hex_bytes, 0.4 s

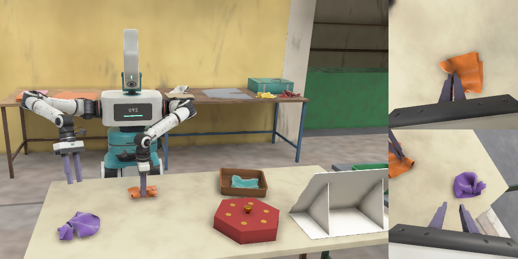R -487 676 1368, 22 91 -36, -49 -22 -85, 39. L -210 783 1479, 1 100 0, -24 0 97, 5. Base. Camera 1606, 1 30 95, 100 -4 0

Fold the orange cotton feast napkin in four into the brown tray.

800800800800800800B1E7FE8546AB7EF81080FFF4800800800
